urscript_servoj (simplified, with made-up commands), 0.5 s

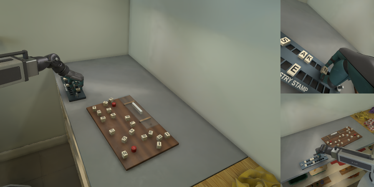R joints -16 83 38 -25 -53 44, 657 124 30, 2 -1 -100, 96 -30 2, 6, tips 15 28 122, 16 65 123, 7 33 70, -8 29 64, -18 31 56. Torso joints 631. Base. Camera 218 -823 654, 60 59 -54, 72 -69 6
servoj([-0.2837, 1.4475, 0.038, -0.4450, -0.9189, 0.7600])
rq_move(238)
set_thumb([0.015, 0.028, 0.122])
set_index([0.016, 0.065, 0.123])
set_middle([0.007, 0.033, 0.070])
set_ring([-0.008, 0.029, 0.064])
set_little([-0.018, 0.031, 0.056])
set_torso([0.631])
set_base([0.000, 0.000, 0.0000])

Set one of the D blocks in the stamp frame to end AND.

rq_move(218)
set_thumb([0.015, 0.025, 0.122])
set_index([0.015, 0.071, 0.124])
set_middle([0.007, 0.033, 0.080])
set_ring([-0.008, 0.031, 0.075])
set_little([-0.018, 0.032, 0.065])
